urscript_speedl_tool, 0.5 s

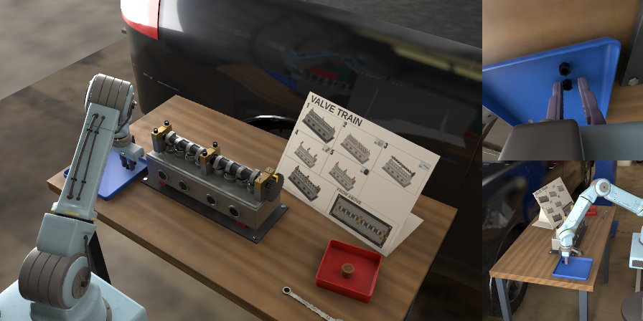R -374 1010 1194, 1 100 0, 82 -1 -57, 22. Base. Camera 1030, 0 64 77, 100 0 0

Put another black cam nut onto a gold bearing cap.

speedl(in_tool([0.000, 0.000, 0.000, 0.00, 0.00, 0.00]), a=5)
rq_move(255)
set_base([0.000, 0.000, 0.000])
